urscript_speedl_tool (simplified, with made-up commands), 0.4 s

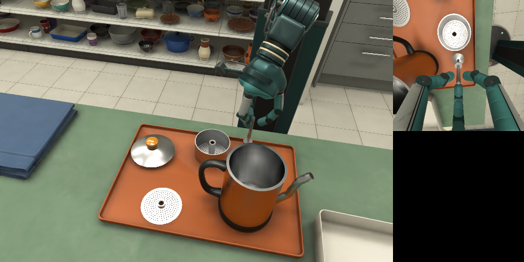R 149 447 493, 0 100 1, 72 0 69, 21, tips 0 -18 152, 16 9 153, -16 9 153. Camera 605, 2 71 71, 100 -3 0

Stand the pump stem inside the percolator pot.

speedl(in_tool([0.000, 0.000, 0.015, 0.00, 0.00, 0.00]), a=5)
rq_move(245)
set_thumb([0.000, 0.010, 0.000])
set_index([-0.012, -0.008, 0.000])
set_middle([0.009, -0.008, 0.000])
